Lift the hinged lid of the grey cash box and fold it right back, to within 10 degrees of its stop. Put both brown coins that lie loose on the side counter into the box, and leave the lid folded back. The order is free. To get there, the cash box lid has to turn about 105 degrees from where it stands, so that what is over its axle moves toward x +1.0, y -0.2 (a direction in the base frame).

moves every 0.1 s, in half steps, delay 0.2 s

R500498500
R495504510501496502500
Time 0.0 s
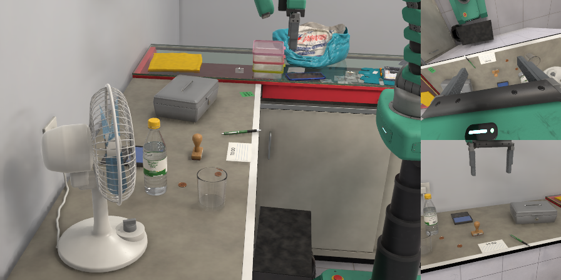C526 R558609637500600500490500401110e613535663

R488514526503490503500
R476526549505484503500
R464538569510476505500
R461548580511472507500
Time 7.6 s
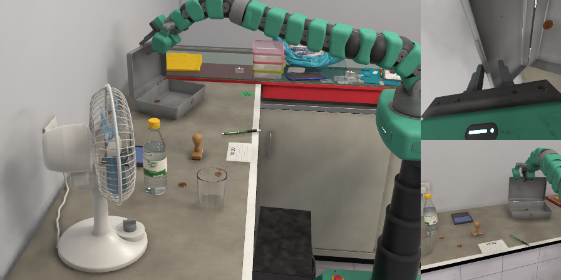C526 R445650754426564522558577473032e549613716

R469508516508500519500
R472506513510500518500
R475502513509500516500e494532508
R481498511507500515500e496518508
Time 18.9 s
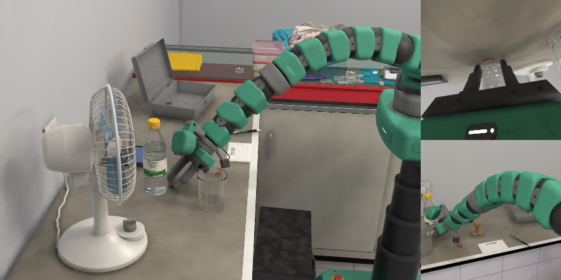C526 R476702601434567465546499411043e567622638

R500506500
hold
hold
R500504500499500498460
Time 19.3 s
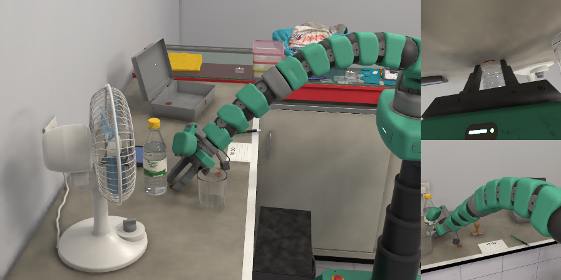C526 R476702601432565466546500411042e568624636

R500502500499500498460
R500502500500500497460
R502502496500500497475
hold
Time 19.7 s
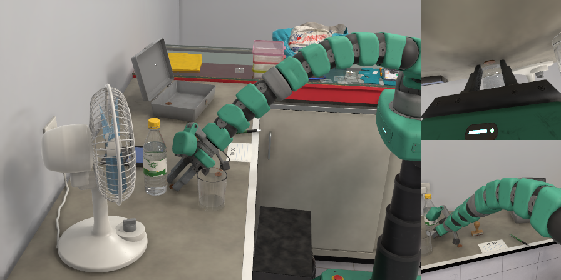C526 R476702602432565466545500411026e568624637

hold
hold
hold
R506482500
R512460505
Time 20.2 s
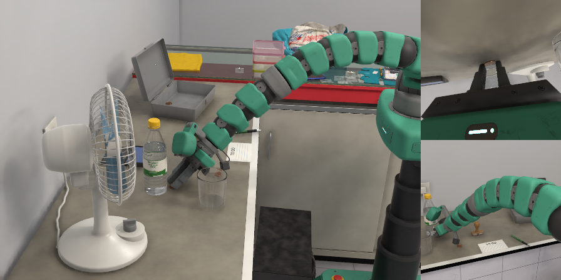C526 R476702601433566466545500411023e568624637

R515436511499502498500
R520430512500504497500
R518426521500504497500
R520430536502504496500
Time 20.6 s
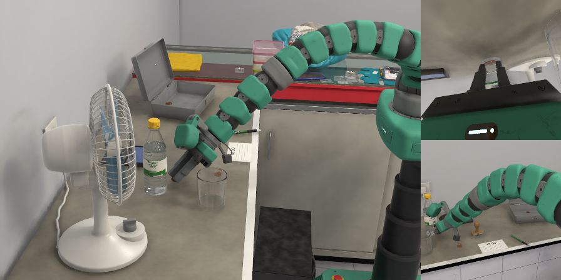C526 R478695602432565466544500410023e567615641

R516428544500506494500
R518436558500510494500
R513440578500514494500
R511450593502516493500
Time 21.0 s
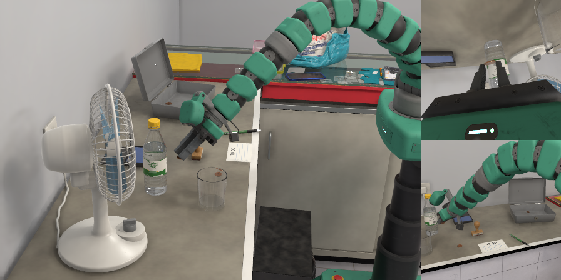C526 R482680608432567469541499409023e568596646

R508470606501516492500e513460549
R502482608501518492500e505472556
R499492611502518493500e498484551
R496504610502518493500
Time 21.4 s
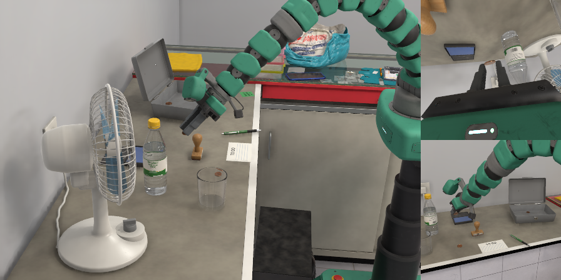C526 R484670627432569476531498405023e573584655

R496510610502518493500
R495512609502518493500
R497510608502518493500
R496510610502518493500
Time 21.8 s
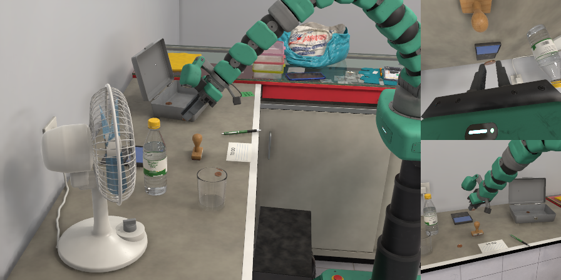C526 R483671650433573485518497402023e572582667

R497510608502518493500
R497510608500518494500
R497510605500516494500
R497510605500518494500
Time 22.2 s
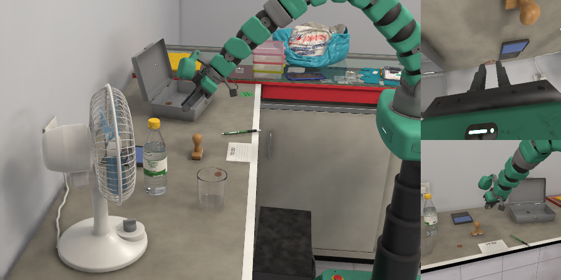C526 R482674674435576495505497400023e570583678

R495508606502518493500
R495510606502516493500
R498514606500516494500
R495518603500518497500
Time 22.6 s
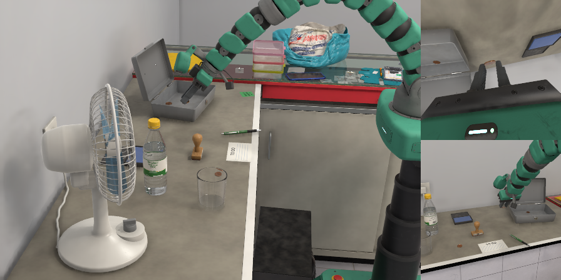C526 R481676696439579503492497400023e567585689

R497528602502518496500
R501546594502518493500
R500558584502516496500
R498564557502512499500
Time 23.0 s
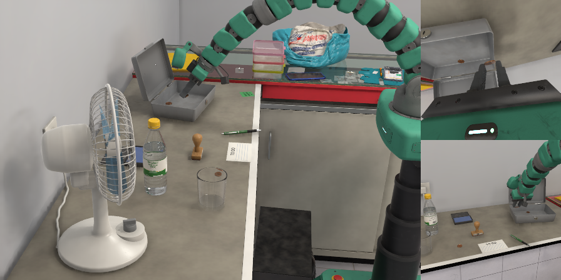C526 R480682719444582511479498402023e564591701

R503570529502508499500
R501554507500504500500
R500534500500502500500
R502518499
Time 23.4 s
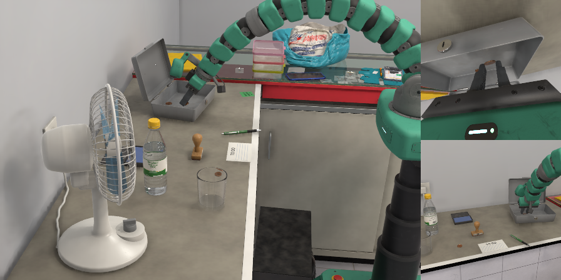C526 R480696732448584516470500405023e560603709

hold
hold
hold
hold
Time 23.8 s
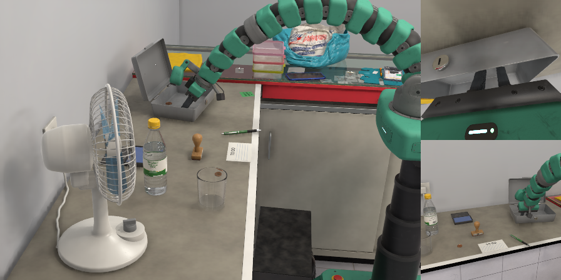C526 R480701733448584517469500405023e559607709

R502498499500500500515
hold
hold
hold
hold
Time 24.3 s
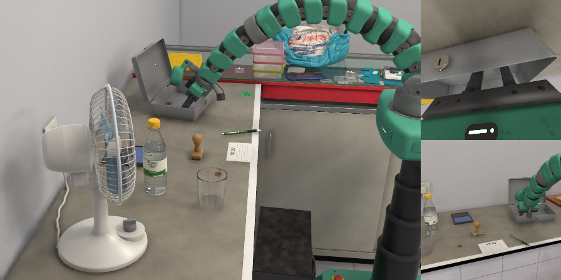C526 R480701732448584517469500405038e559607709

R503482500
R502462499500498500500
R504436489500496500500
R511418475500492500500
R521418451500488500500
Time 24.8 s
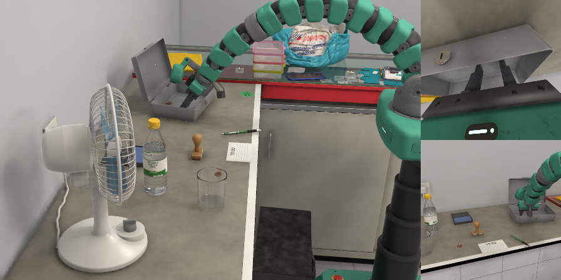C526 R480698732448584517470500405038e560604709

R531438425500486497500
R535462408499484496500
R538480402500484497500
R541496400500484497500
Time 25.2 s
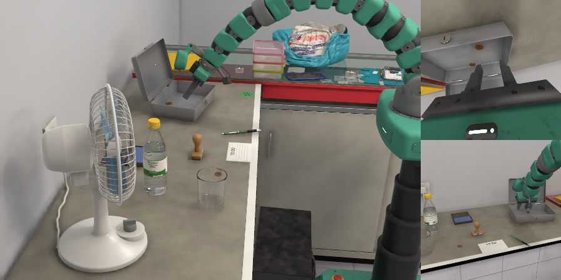C526 R484683722447584512477500403038e565590702

R541498397499484496500
R543498399499484496500
R543498399502484496500
R543500399502484496500
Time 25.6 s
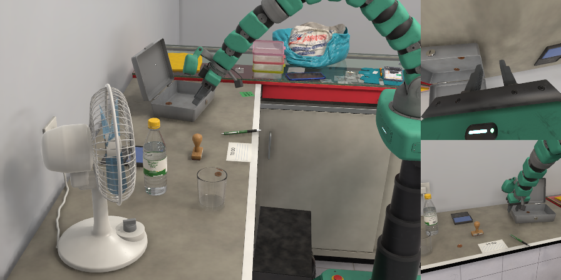C526 R492681701447585506489500401038e571583689

R541496397499484496500
R543498399499484496500
R543500399499482496500
R540500398500482497500
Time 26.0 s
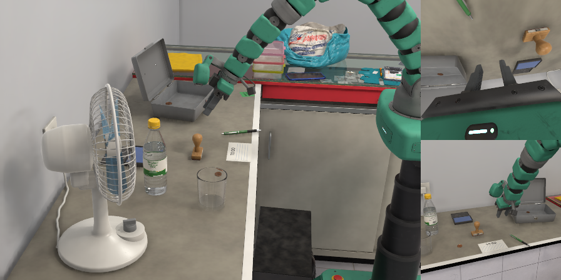C526 R501680679448585500501501400038e576579676

R540498398499484498500
R543498399497484497500
R544498400499484496500
R539504397500482497500
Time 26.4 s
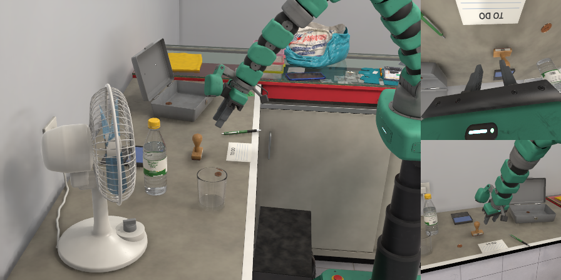C526 R509681657450586494514501401038e581577663

R530510396500482497500
R509526406499484496500
R484544416497484497500
R471550441497486500500
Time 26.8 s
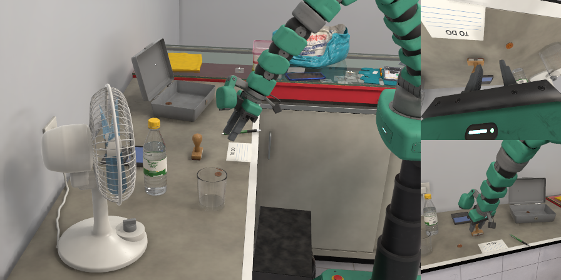C526 R517682635453587488526501403038e586577650

R469542466498492501500
R476524487498496501500
hold
R496500501
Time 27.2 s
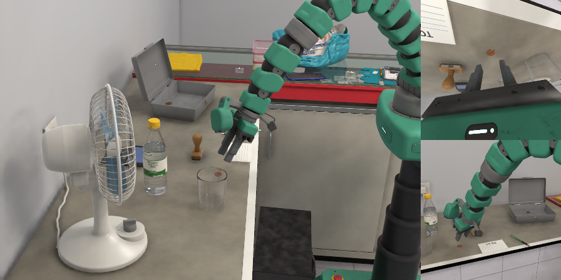C526 R512692621455588484535500406038e579587642

R500496500
hold
hold
R500500500
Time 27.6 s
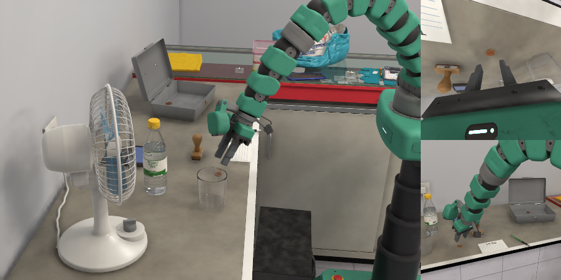C526 R511693621455588483535500406038e577588643

R495512497
R490526495
R488534492
R488534492
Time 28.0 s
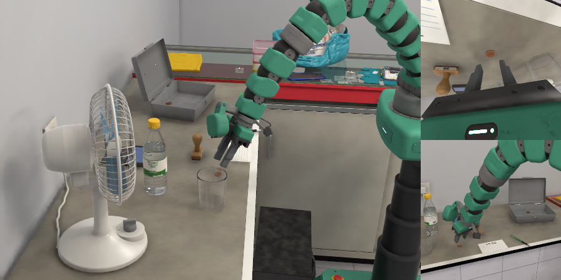C526 R510696620455588483535500406038e576590642

R493526495
R500518500
R503508500
hold
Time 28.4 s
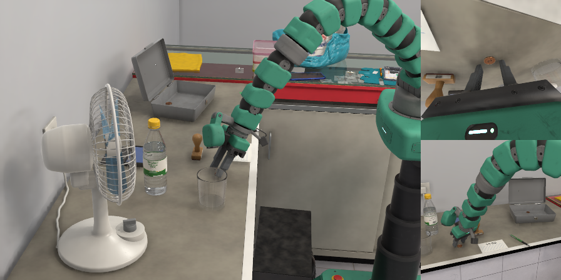C526 R507702619455588483535500406038e573596641

hold
R503500500500500500462
hold
hold
hold
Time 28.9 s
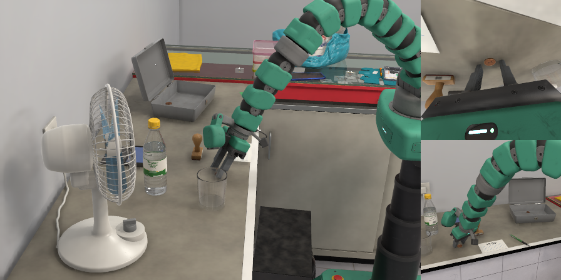C526 R508703619455588483535500406027e573597641

hold
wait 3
R512482505
R524464513500504500500
R530444535500508500500
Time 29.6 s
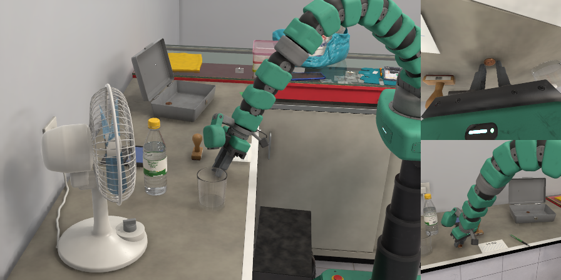C526 R508703619455588483535500406023e573597641

R525436557502512499500
R514442582502514499500
R501458594502514499500
R489470601502516499500
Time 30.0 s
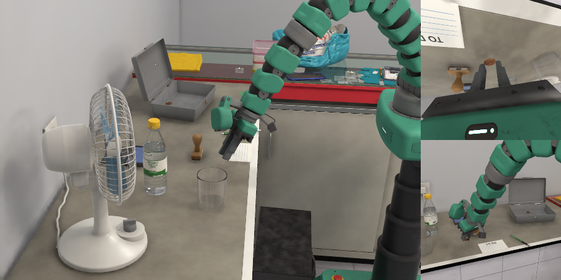C526 R514691629453587485529500404023e579587646

R483480604502516499500
R478486605503514500500
R477490606501514502500
R476492604501516502500
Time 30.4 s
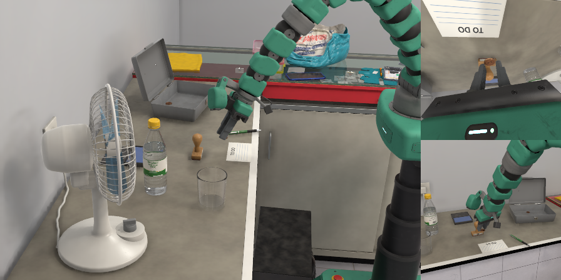C526 R511686650452587491519500402023e579580659

R476492604501516502500
R474492603501514502500
R474490603501514502500
R471490603501514502500
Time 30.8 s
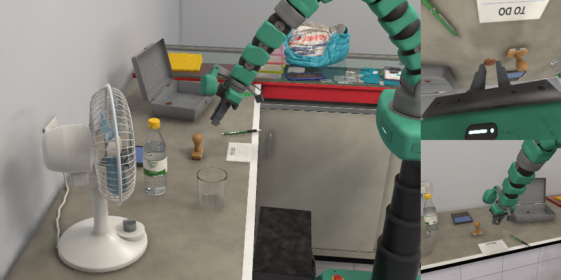C526 R505685673451587496508500400023e576580674

R473490601501514502500e486508551
R476492602501514502500
R476492602501514502500
R473490601500514503500
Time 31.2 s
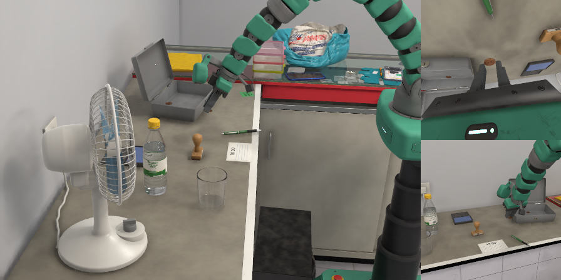C526 R499684695451587501497500400023e573581687

R474492603500516503500
R477496603501516502500
R474498603501514502500
R474506603500514503500
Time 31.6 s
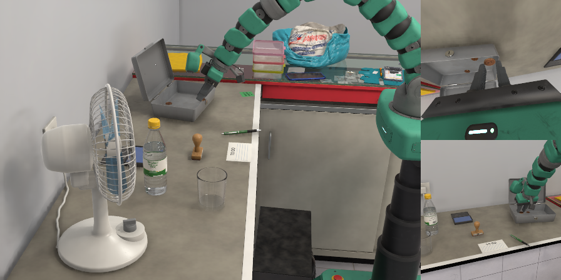C526 R494683718451587507486500401023e570584700

R474514600501516504500
R480538591501516502500
R481550576501514504500
R489562549501510504500
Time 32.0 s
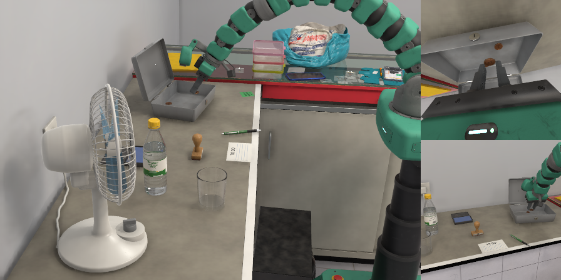C526 R488686740452587512475500403023e567591714

R497562521
R500546503501502502500
R502528499
R502510499
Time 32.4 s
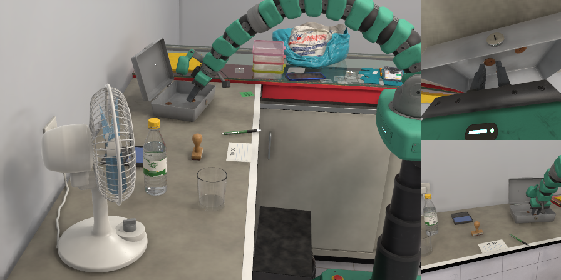C526 R486699749452586515470500405023e563603722

R502500499
hold
hold
hold
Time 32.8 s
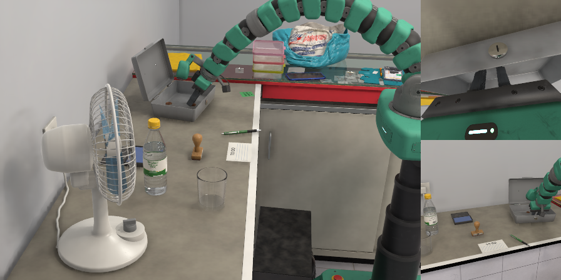C526 R486702749451586516469500405023e562606722

hold
hold
hold
R502496499
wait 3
R500498500500502500515
hold
hold
